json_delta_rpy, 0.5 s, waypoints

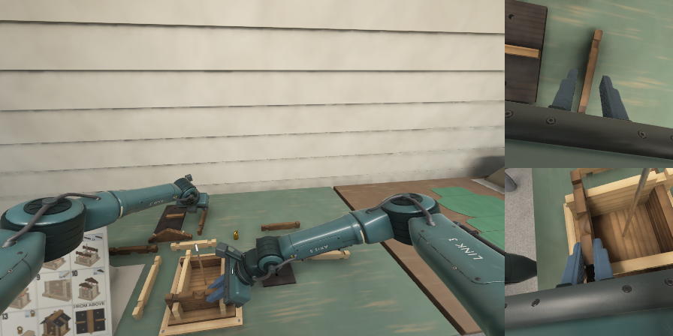R 357 69 87, 0 71 -70, 100 -1 -1, 13. L 694 154 87, 50 -3 -86, -7 -100 -1, 32. Base. Head -7 30. Camera 119 -11 603, 86 -10 -49, -12 -99 0

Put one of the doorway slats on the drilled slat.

{"right": {"position": {"x": -1.0, "y": 0.2, "z": -5.7}, "grip": 0.00}, "left": {"position": {"x": 0.0, "y": -0.1, "z": 0.0}}, "base": {"forward": 0.0, "left": -0.1, "turn_left": 0.0}}
